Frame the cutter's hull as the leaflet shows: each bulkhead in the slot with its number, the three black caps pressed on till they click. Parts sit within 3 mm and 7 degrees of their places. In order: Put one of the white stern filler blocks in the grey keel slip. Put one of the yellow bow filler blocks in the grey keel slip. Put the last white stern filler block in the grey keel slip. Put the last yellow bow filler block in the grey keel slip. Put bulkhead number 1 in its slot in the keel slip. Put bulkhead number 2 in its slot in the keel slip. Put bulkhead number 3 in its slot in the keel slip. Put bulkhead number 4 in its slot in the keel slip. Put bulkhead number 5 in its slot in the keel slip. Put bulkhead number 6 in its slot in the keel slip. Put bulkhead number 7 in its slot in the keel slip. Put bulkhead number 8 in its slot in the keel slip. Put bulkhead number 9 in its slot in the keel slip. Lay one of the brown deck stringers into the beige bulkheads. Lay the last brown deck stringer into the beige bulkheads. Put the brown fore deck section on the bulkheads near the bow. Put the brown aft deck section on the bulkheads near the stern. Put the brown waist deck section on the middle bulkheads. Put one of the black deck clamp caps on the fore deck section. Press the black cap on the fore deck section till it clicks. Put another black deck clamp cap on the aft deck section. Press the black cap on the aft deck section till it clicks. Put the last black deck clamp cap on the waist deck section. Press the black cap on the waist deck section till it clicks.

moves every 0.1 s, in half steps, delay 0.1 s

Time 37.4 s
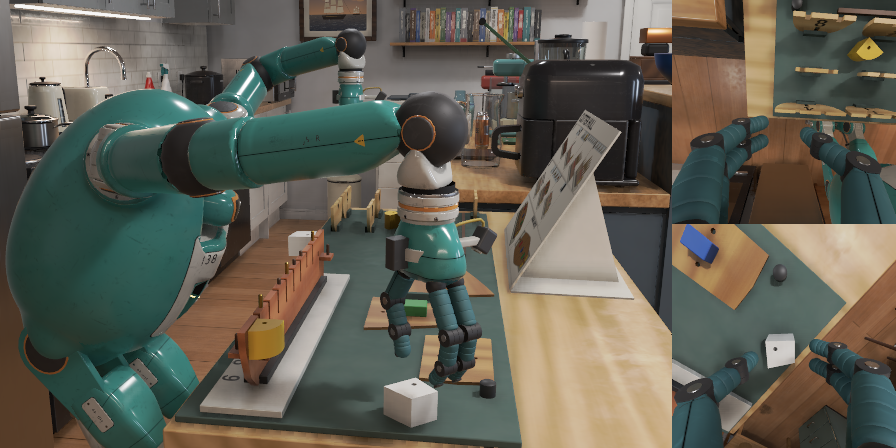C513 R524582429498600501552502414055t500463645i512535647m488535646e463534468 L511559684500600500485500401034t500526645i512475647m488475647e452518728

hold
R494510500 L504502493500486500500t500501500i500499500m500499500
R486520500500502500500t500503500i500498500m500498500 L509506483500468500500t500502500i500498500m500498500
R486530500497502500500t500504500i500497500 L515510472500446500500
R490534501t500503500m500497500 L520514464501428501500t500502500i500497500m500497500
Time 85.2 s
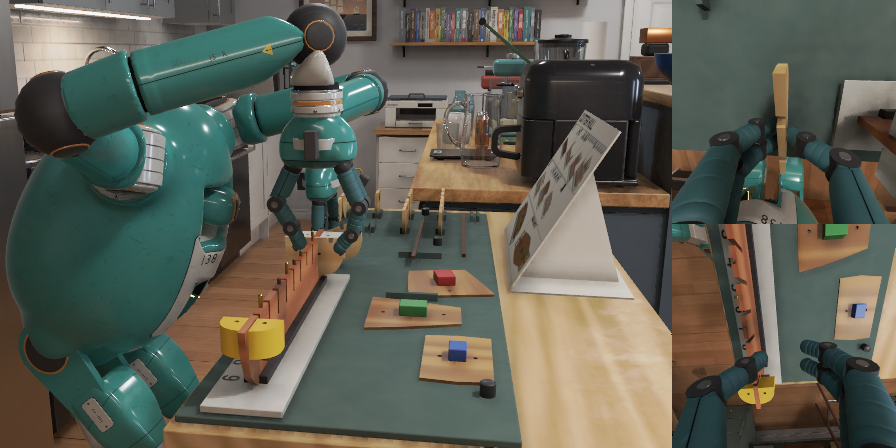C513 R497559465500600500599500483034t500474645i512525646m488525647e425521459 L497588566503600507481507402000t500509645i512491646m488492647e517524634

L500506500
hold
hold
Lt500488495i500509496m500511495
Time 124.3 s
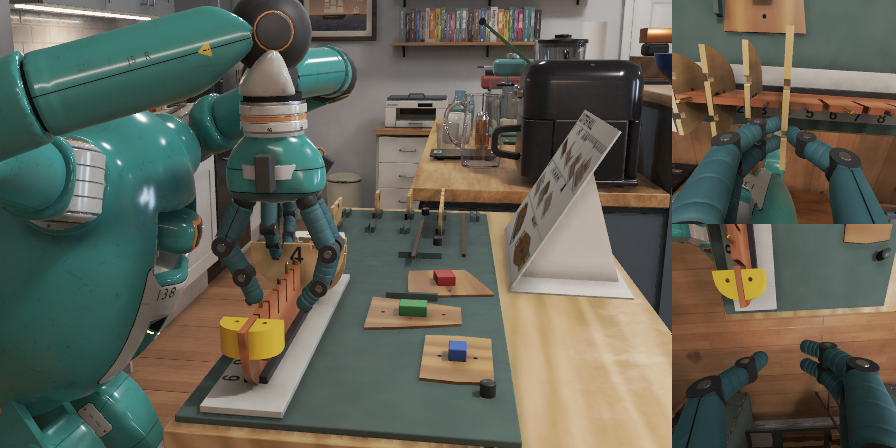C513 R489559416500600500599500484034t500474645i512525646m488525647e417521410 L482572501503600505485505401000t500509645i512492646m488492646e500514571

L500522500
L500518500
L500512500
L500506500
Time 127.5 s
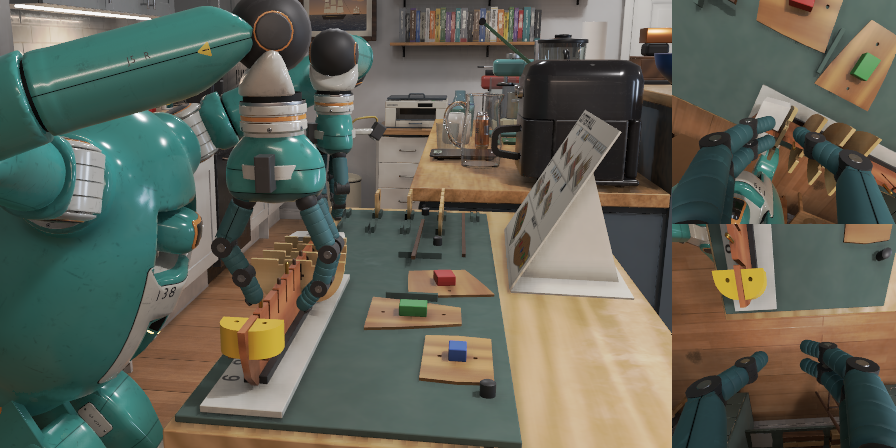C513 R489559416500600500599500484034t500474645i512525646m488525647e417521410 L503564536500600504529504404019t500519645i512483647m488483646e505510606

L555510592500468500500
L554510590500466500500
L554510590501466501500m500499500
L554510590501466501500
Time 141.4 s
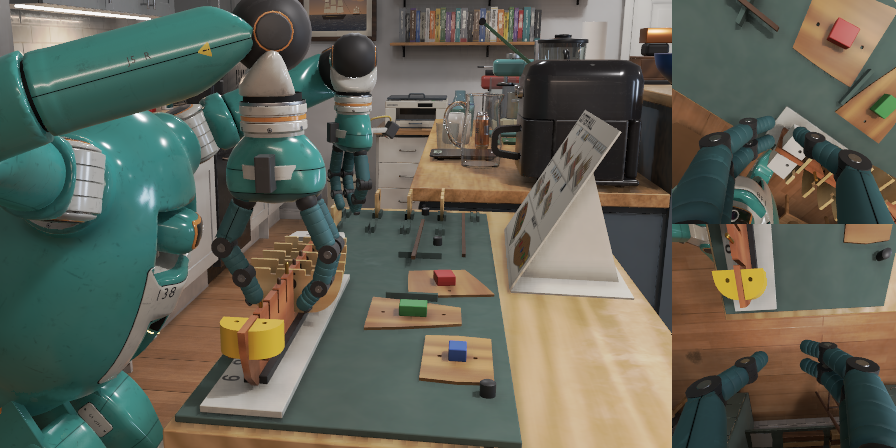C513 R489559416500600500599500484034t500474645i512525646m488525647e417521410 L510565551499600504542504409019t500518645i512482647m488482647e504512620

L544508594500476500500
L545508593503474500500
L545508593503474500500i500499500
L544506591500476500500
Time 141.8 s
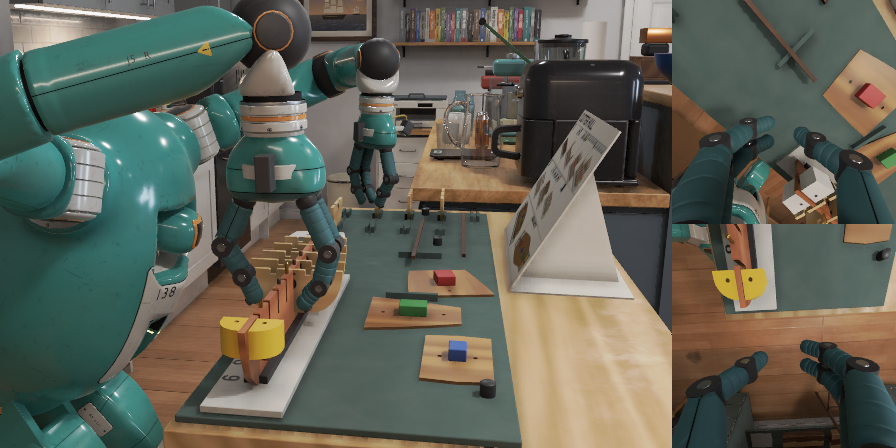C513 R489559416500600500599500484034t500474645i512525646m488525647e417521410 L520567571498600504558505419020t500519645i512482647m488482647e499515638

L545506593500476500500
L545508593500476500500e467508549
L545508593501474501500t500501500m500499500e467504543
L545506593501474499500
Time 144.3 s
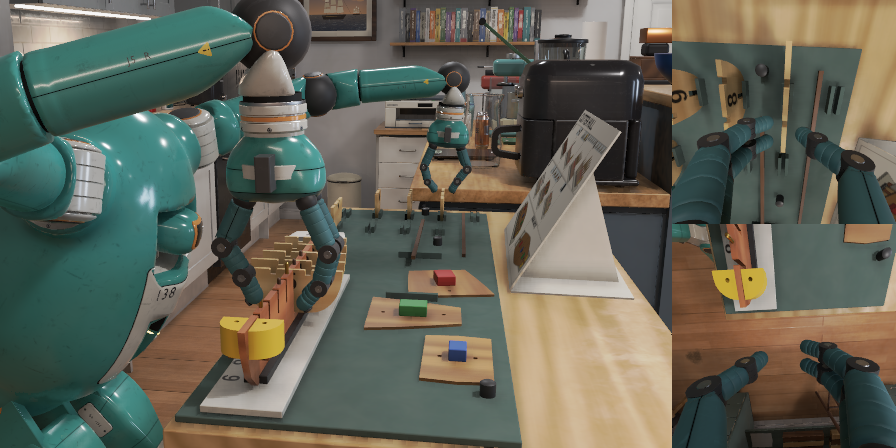C513 R489559416500600500599500484034t500474645i512525646m488525647e417521410 L561578657494600503598506484023t500521645i512481647m488481647e490527656

L500528500t500497499i500503499m500502499
L500518500t500492497i500507498m500506498
L500510500t500498500i500502500m500501500
L500504500t500494498i500506498m500505499
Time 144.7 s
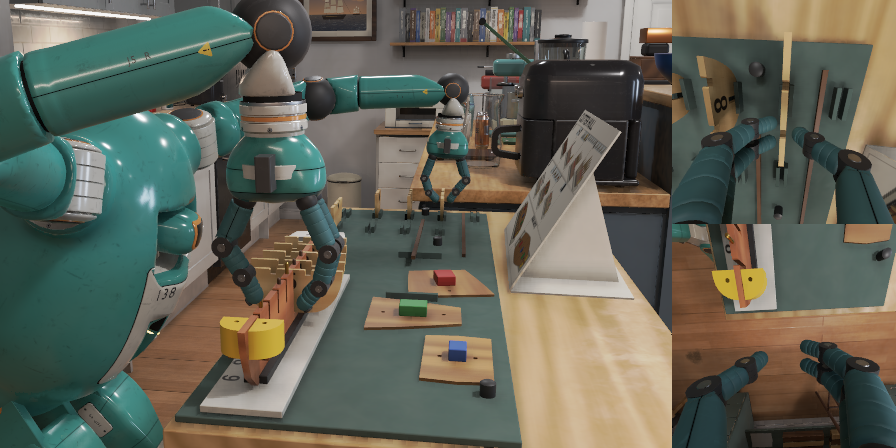C513 R489559416500600500599500484034t500474645i512525646m488525647e417521410 L562584657494600502598506484014t500516644i512485646m488485646e490529657

Lt500502501i500499500m500499500
Lt500496499i500504499m500504499
Lt500499502i500502501m500502501
Lt500499502
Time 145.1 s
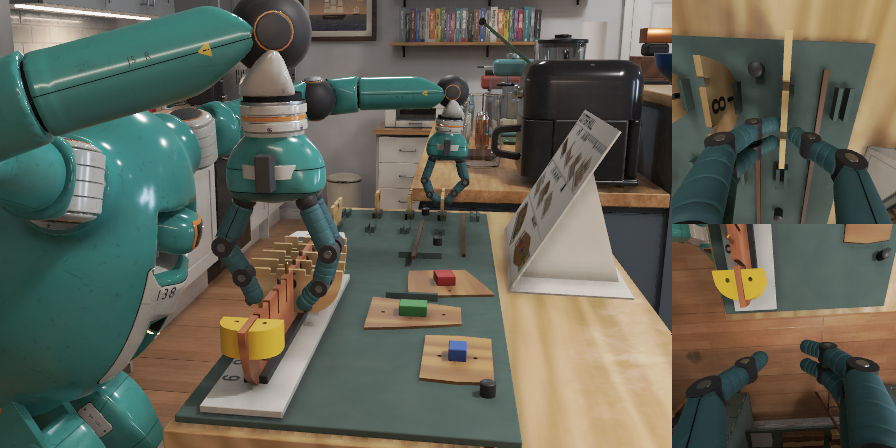C513 R489559416500600500599500484034t500474645i512525646m488525647e417521410 L562584657494600502598506484008t500513644i512488645m488487645e490529657

Lt500499501i500502501m500502501
Lt500496501i500504501m500504501
Lt500495500
Lt500501500i500499500m500502500
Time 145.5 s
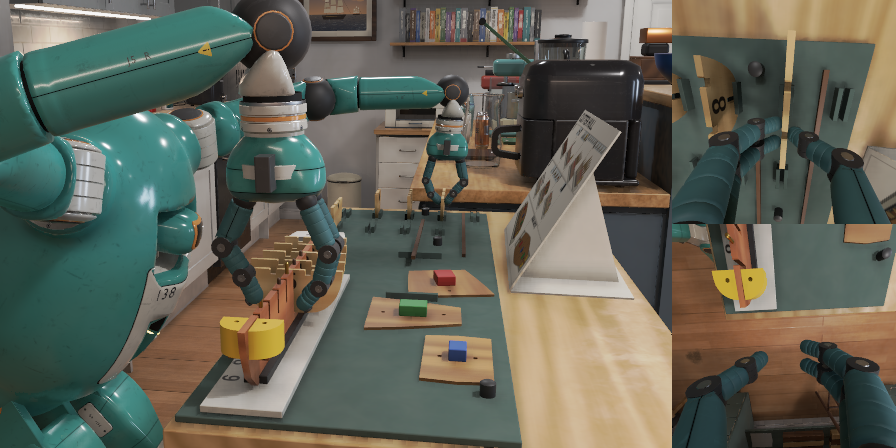C513 R489559416500600500599500484034t500474645i512525646m488525647e417521410 L561584657494600502598506484004t500512645i512490647m488490646e490529657

Lt500494496i500505497m500505497
L500498500t500488493i500510495m500509495
L500484500t500482491i500514493m500512494
L496466493t500484492i500513494m500511495
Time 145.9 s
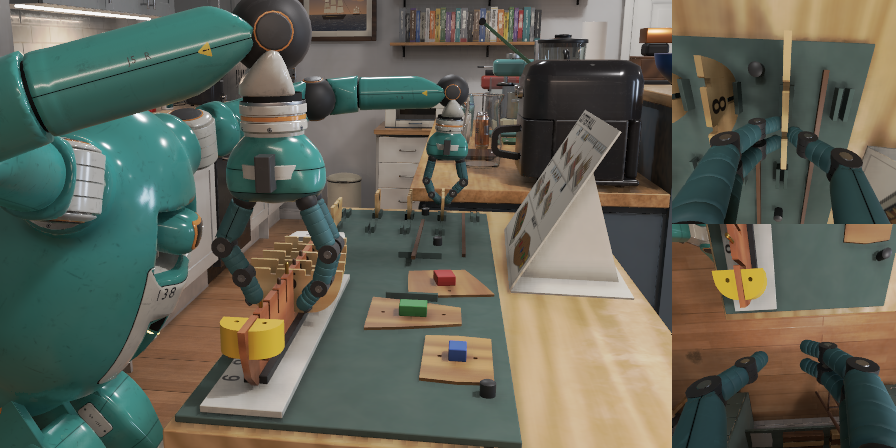C513 R489559416500600500599500484034t500474645i512525646m488525647e417521410 L561584657494600502598506484002t500510645i512491646m488492646e490529657

L484458463500508500500
L470458434500516500500
L460468416500522500500
L455478404500524500500e481482512
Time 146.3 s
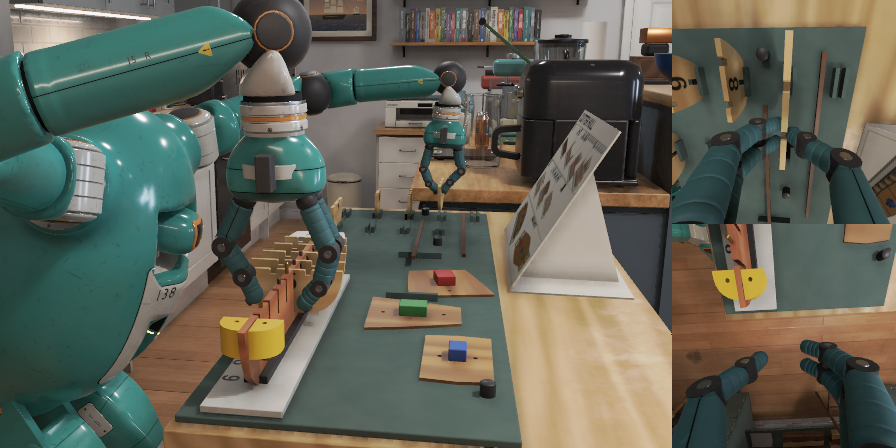C513 R489559416500600500599500484034t500474645i512525646m488525647e417521410 L558576649495600503597506478001t500510645i512492646m488492646e487525658

L455484402499524501500e486480505
L455484402499526501500
L455486402499526501500
L455486402497524500500
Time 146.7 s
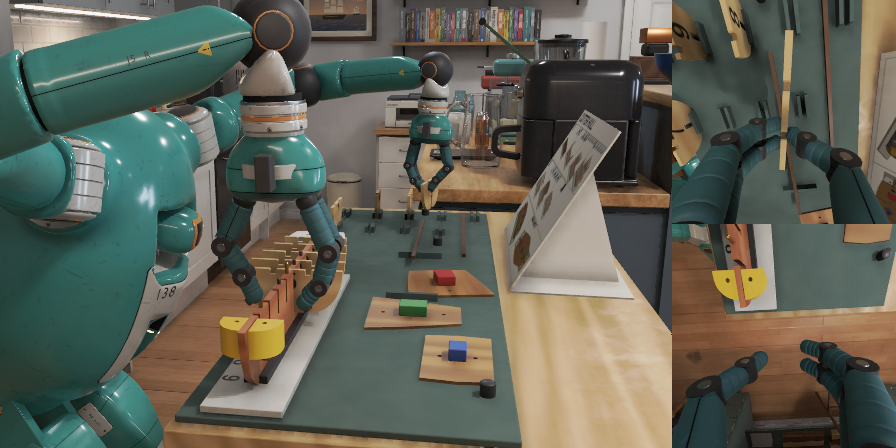C513 R489559416500600500599500484034t500474645i512525646m488525647e417521410 L548572628496600504591505460001t500510645i512492646m488492646e484521660

L455484402497524500500
L455484402499526501500
L455484402500526500500
L455484402500524500500e526484464
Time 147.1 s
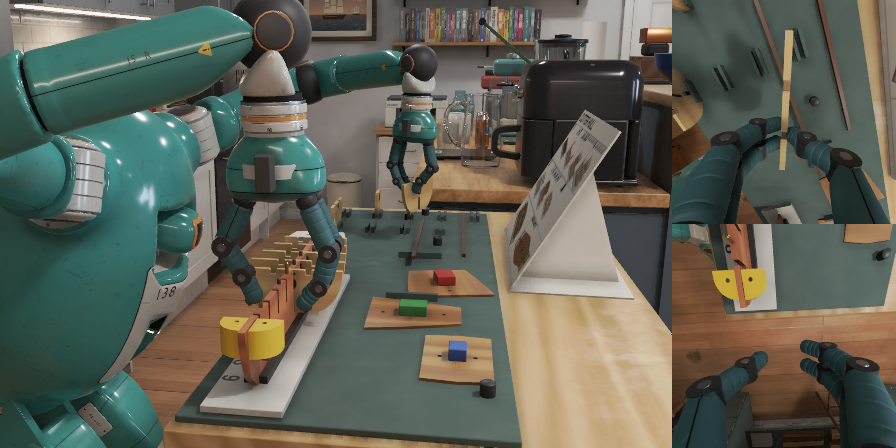C513 R489559416500600500599500484034t500474645i512525646m488525647e417521410 L538568607497600504582505443001t500510645i512492646m488492646e487520657

L455484402499524501500e529480455
L456484403499524501500e531482451
L456484403500524500500
L455484402500526500500
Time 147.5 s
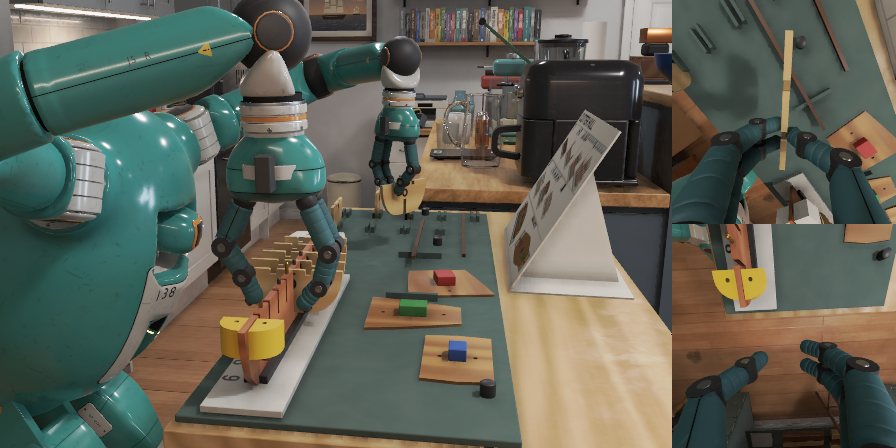C513 R489559416500600500599500484034t500474645i512525646m488525647e417521410 L528565585497600504570505429001t500510645i512492646m488492646e493516647

L455486402499526501500
L456484403499524501500
L456484403500524500500e524480424
L456484403500524500500e520478420
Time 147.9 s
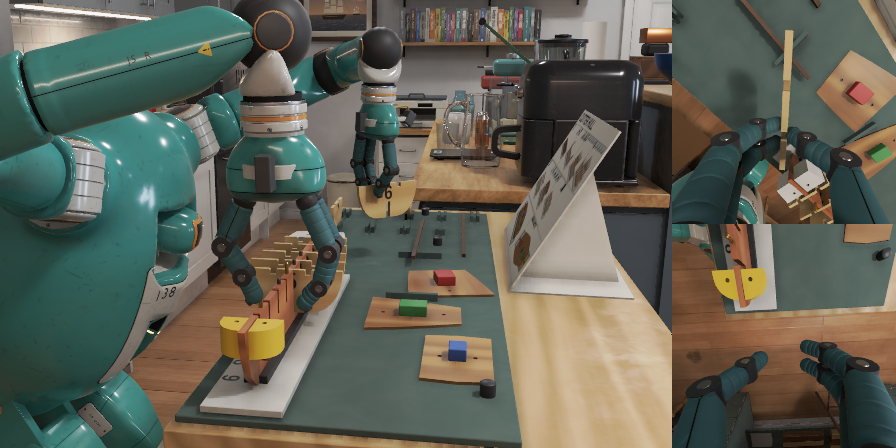C513 R489559416500600500599500484034t500474645i512525646m488525647e417521410 L518562563498600505555505417001t500510645i512492646m488492646e500513633

L459486409500524500500
L462488417499522499500
L473492443497514500500
L484496463499508501500
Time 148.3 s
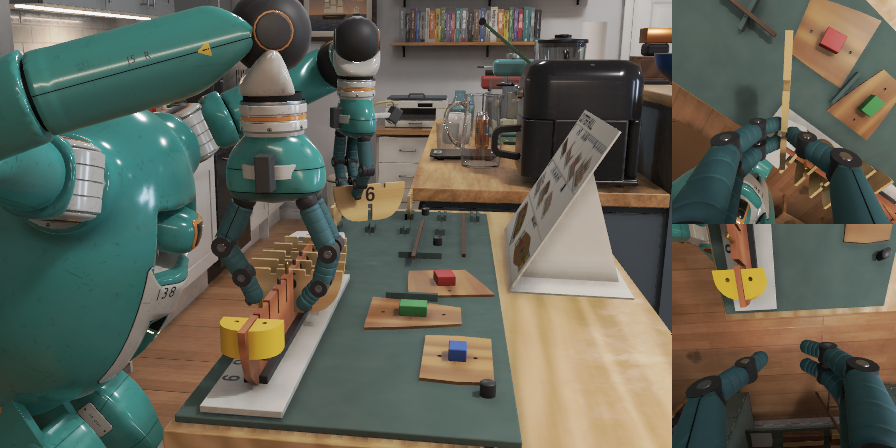C513 R489559416500600500599500484034t500474645i512525646m488525647e417521410 L509558544500600505540505408001t500510645i512492646m488492646e504509615

L485496464500510500500
L481496457500512500500
L482496461500510500500
L485496467500508500500
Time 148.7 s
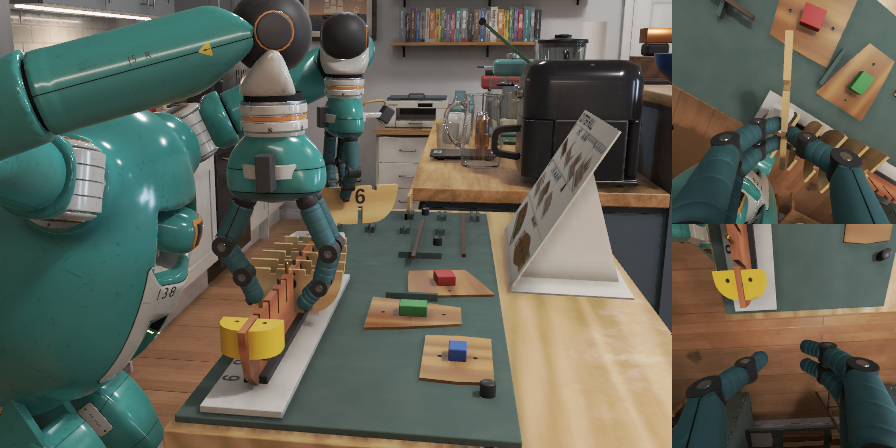C513 R489559416500600500599500484034t500474645i512525646m488525647e417521410 L505557535500600505532505406001t500510645i512492646m488492646e504509606

L478496454499512499500
L469494433500516500500
L462494414500520500500e486490413
L456492403500524500500e476488403
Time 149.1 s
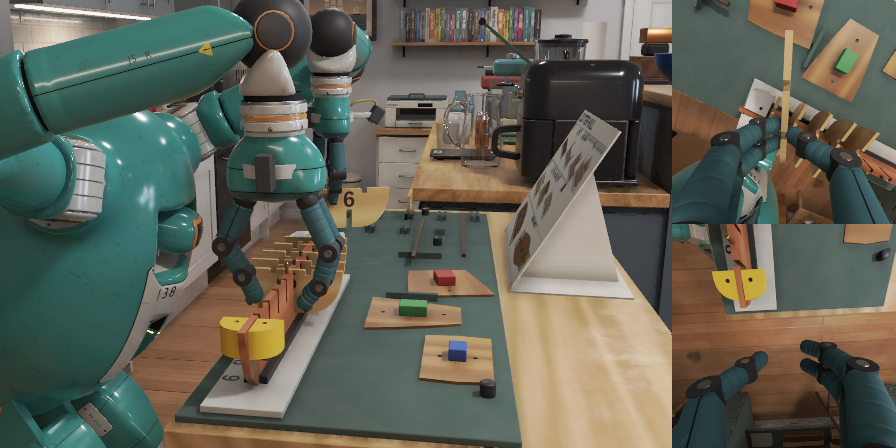C513 R489559416500600500599500484034t500474645i512525646m488525647e417521410 L500556524500600505524505403001t500510645i512492646m488492646e504508595

L455492402500526500500
L455492402500526500500
L455492402500526500500
L456494406500524500500
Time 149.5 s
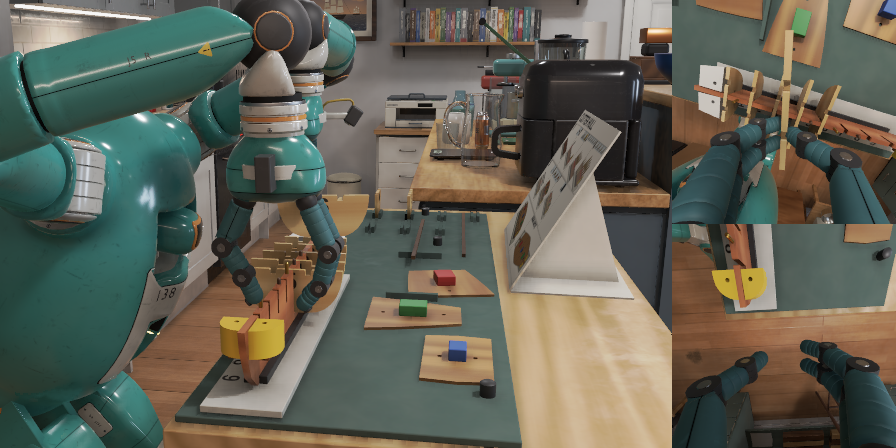C513 R489559416500600500599500484034t500474645i512525646m488525647e417521410 L490555503501600506505506400001t500510645i512492646m488492646e497506573

L466494424499518499500
L476496446497514500500
L484500460499510501500
L486504466500508500500
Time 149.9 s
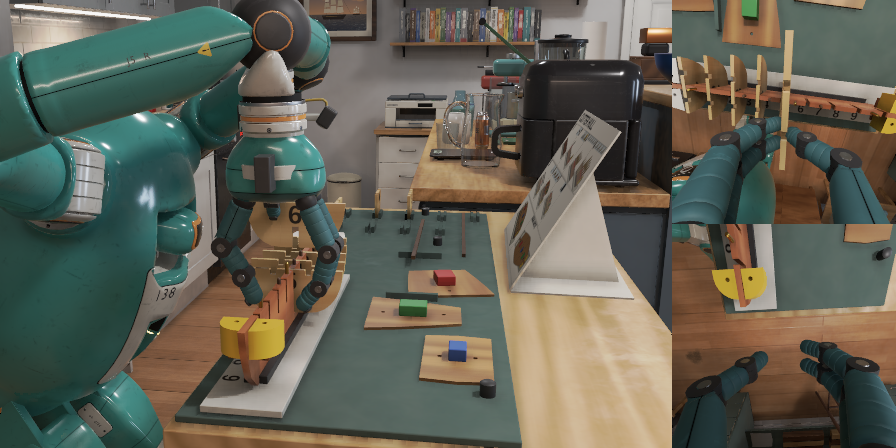C513 R489559416500600500599500484034t500474645i512525646m488525647e417521410 L482554486502600506490506401001t500510645i512492646m488492646e487507556

L488508473499506499500
L490514481499504499500
L495524489500504500500
L499530493
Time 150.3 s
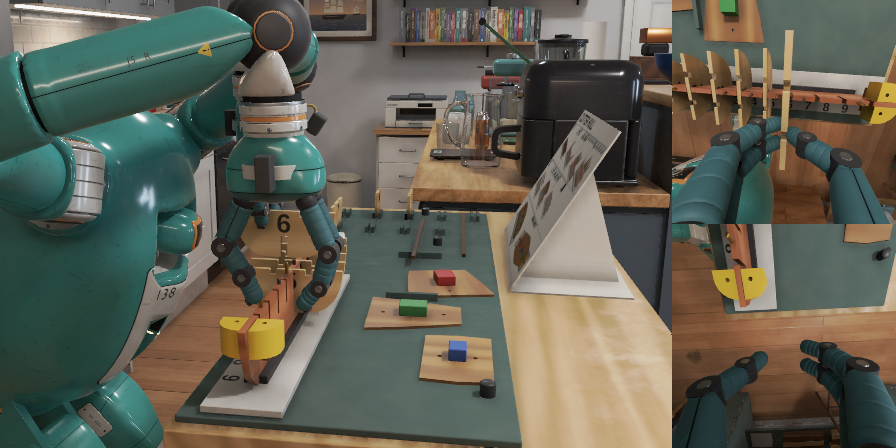C513 R489559416500600500599500484034t500474645i512525646m488525647e417521410 L480555480502600506485506401001t500510645i512492646m488492646e483509550

L499522496
hold
hold
Lt500486493i500513494m500512495
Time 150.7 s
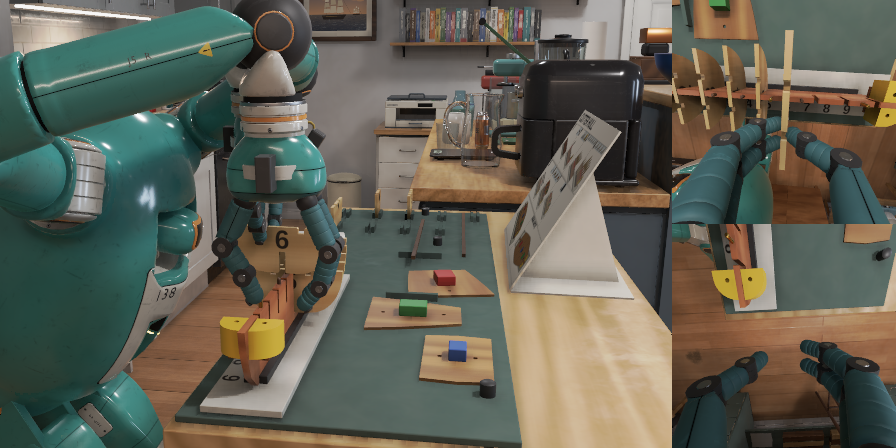C513 R489559416500600500599500484034t500474645i512525646m488525647e417521410 L479560479502600506484507401001t500510645i512492646m488492646e483511549

hold
L499504501500502497500
L497508503
L500510503500500497500
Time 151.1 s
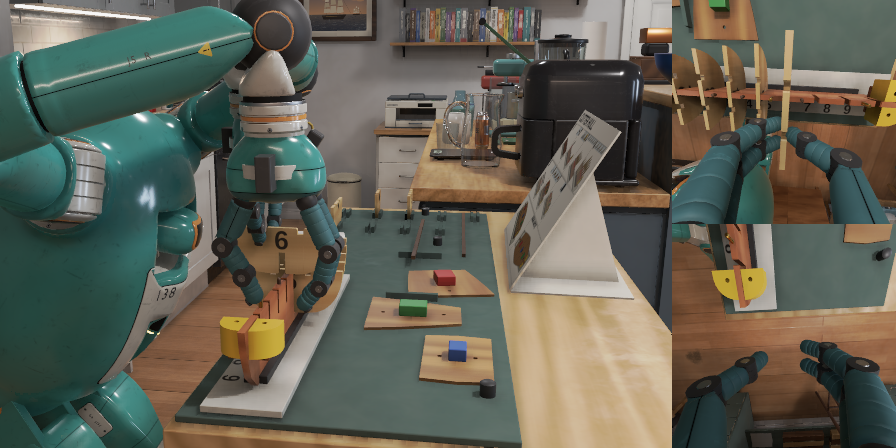C513 R489559416500600500599500484034t500474645i512525646m488525647e417521410 L479560479503600506483507402001t500510645i512492646m488492646e484511550

L501508501
L500508500
L500512500
L500518500
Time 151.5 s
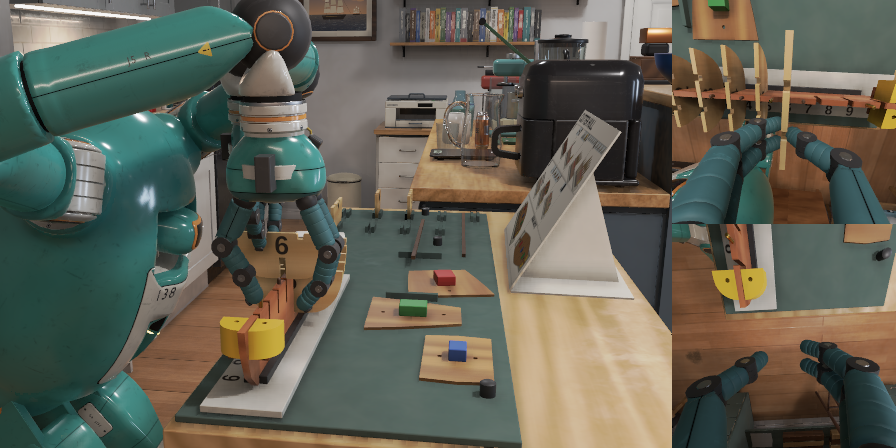C513 R489559416500600500599500484034t500474645i512525646m488525647e417521410 L479562479504600506484507402001t500510645i512492646m488492646e484512550

L500522500
L500524500
L500522500
L500512500
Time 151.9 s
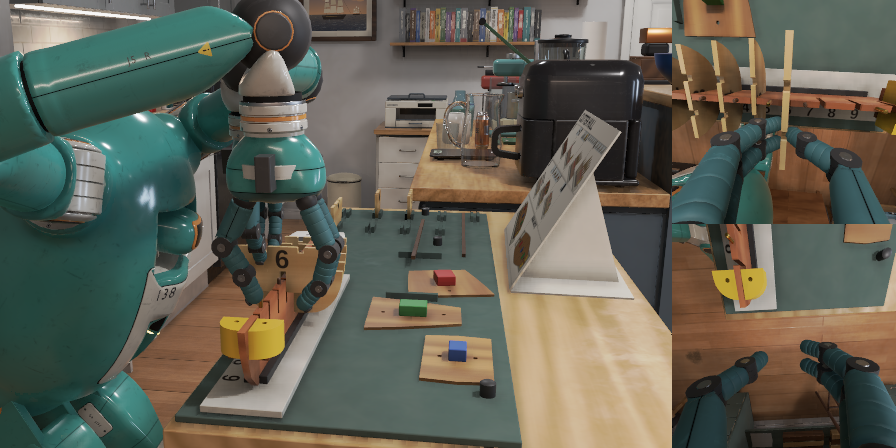C513 R489559416500600500599500484034t500474645i512525646m488525647e417521410 L479567479504600506484507402001t500510645i512492646m488492646e485514550

L500504500
hold
hold
L500504500499500501500
L499510499496500504500
